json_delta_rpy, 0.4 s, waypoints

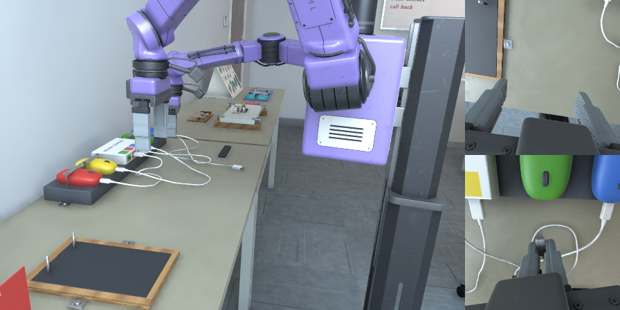R 590 -168 79, 1 1 -100, 37 -93 0, 11. L 414 274 192, 0 0 -100, 15 -99 0, 92. Base. Camera 22 977 413, 29 -91 -30, -95 -31 4

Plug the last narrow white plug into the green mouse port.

{"right": {"position": {"x": 21.9, "y": 3.4, "z": -24.9}, "rotation": {"roll": 0.2, "pitch": -0.6, "yaw": -12.9}, "grip": 0.00}, "left": {"position": {"x": -0.1, "y": -0.1, "z": -0.1}}, "base": {"forward": 0.2, "left": 0.0, "turn_left": 0.0}}
